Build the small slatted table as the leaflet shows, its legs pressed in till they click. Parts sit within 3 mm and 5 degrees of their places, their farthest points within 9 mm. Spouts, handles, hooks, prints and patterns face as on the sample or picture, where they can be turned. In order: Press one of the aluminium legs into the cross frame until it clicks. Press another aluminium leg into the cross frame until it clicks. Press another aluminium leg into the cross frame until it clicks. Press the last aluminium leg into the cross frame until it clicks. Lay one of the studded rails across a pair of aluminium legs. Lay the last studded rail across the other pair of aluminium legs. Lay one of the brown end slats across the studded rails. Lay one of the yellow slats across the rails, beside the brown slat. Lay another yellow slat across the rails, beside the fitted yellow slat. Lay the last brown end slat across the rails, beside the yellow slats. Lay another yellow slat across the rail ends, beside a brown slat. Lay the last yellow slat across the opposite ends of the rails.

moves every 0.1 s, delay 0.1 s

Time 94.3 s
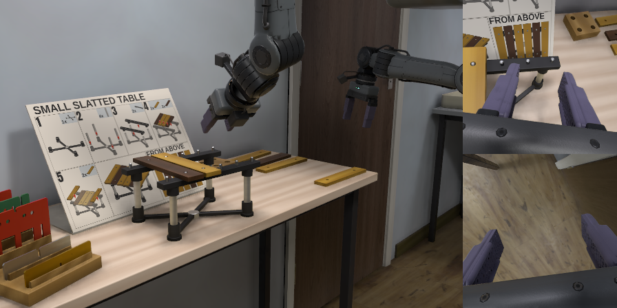C513 R598577682485599505455489589094e663533609 L489553540464559572590501543048e512438476

L545504535500518499500
L545507535500518500500
L544509534500518500500
L544512532499517499500
L543514532499516499500
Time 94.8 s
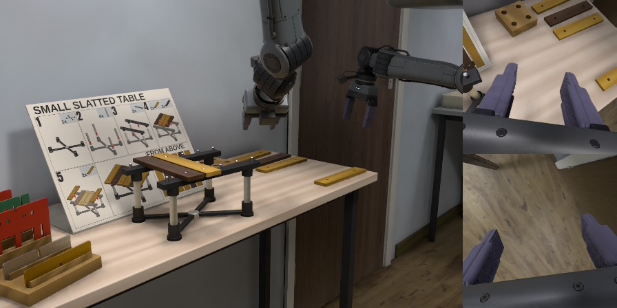C513 R598577682485599505455489589094e663533609 L513556559491560580599501511053e509443478

L542516532500517500500
L542518532500517500500
L541519531499517500500
L542520530499517500500
L541521530499517500500e490535525
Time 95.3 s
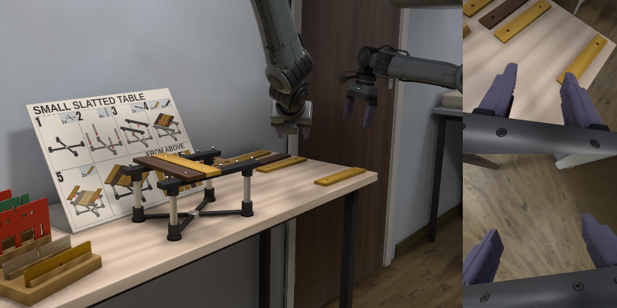C513 R598577682485599505455489589094e663533610 L536566577517560578598501479053e504459484

L541521530499518500500
L539522530500518500500
L540523528499518500500
L538522526499517500500
L534521525499516500500
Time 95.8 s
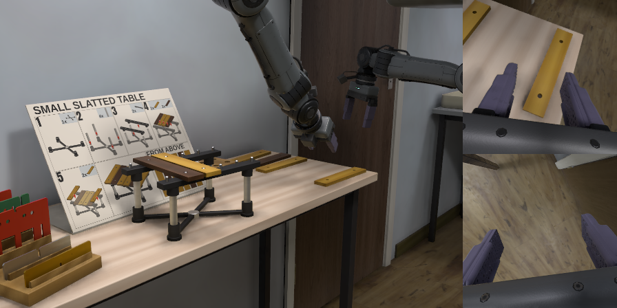C513 R598577682485599505455489589094e663533609 L559578594542561567585501447053e500480500

L530521522499513500500
L525519519500511500500
L519517513500508500500
L512513509499504500500
L505508504
